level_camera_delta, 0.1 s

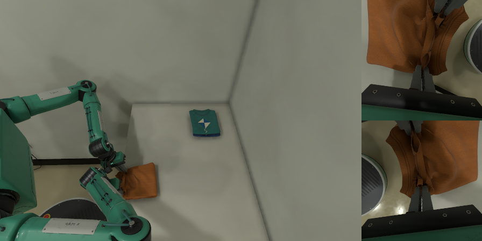R -261 982 425, 35 93 12, 93 -36 9, 4. L -266 984 548, 37 93 -2, -92 37 -15, 4. Base. Camera 1018, 3 73 68, 100 -4 0

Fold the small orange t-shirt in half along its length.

R497498499500500500496 L497498499500500500496 B478508500
